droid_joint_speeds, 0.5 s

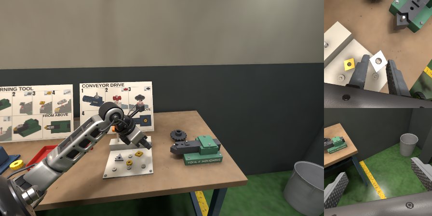R joints 124 126 -36 138 -43 93 8, 165 -330 426, 85 23 -47, 32 -94 12, 110. L joints 1 49 15 119 -121 88 -2, 431 369 115, 52 -16 -84, -30 -95 0, 31. Torso joints 451. Base. Head 36 26. Camera 114 54 495, 72 53 -44, 59 -81 0

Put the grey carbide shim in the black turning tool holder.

[0.00, 0.00, 0.00, 0.00, 0.00, 0.00, 0.00, 0.00, 0.82, -0.10, -0.74, -0.63, 0.21, -0.02, -0.66, 0.81, 0.000, 0.000, 0.000, 0.000, 0.00, 0.00]
